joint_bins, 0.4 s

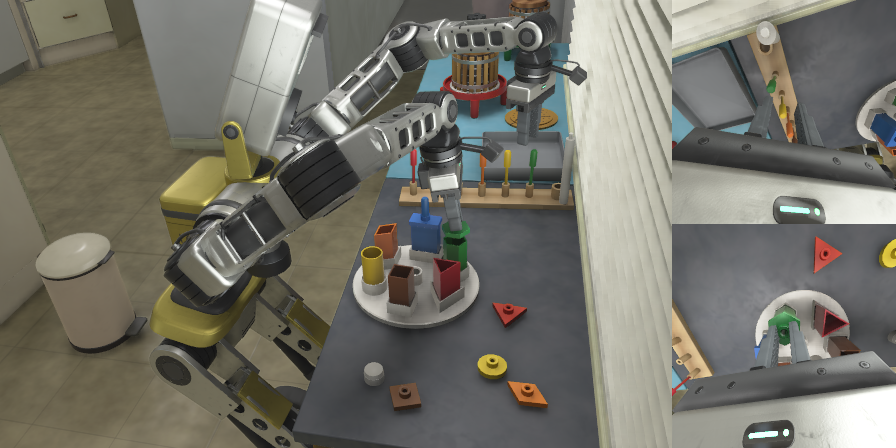R joints 131 4 -104 89 -58 79 -112, 395 55 137, 17 2 -99, 17 -99 0, 16. L joints 133 47 -121 74 117 -101 1, 482 342 168, 0 -1 -100, -35 -93 1, 32. Torso joints 220. Base. Camera 586 -871 765, -34 76 -55, 93 35 -10

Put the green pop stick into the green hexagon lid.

129 127 128 128 128 128 130 21 120 128 123 117 126 134 126 73 127 128 128 128
